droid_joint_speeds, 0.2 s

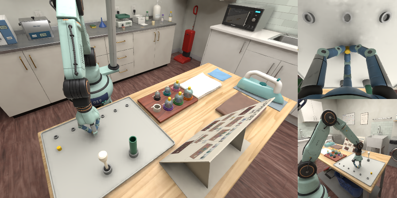R joints 20 17 113 6 40 -84, 391 -146 25, 0 1 -100, 50 87 1, 14, tips 0 -15 146, 13 8 146, -13 8 146. Torso joints 204. Base. Camera 872 -198 588, -60 47 -65, 60 80 4

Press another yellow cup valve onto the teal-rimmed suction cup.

[0.00, 0.00, 0.00, 0.00, 0.00, 0.00, 1.00, 0.000, 0.081, -0.050, -0.103, -0.058, -0.082, 0.103, -0.058, -0.082, 0.000, 0.000, 0.000, 0.00]
